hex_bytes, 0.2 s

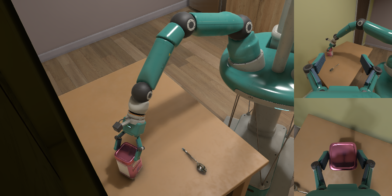R -149 775 543, -32 82 -48, -83 0 56, 79. L 393 496 594, -95 7 29, 30 7 95, 96. Camera 890, -7 68 73, 100 10 0

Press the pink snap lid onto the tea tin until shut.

8008008008008008003F3800800800800800800000
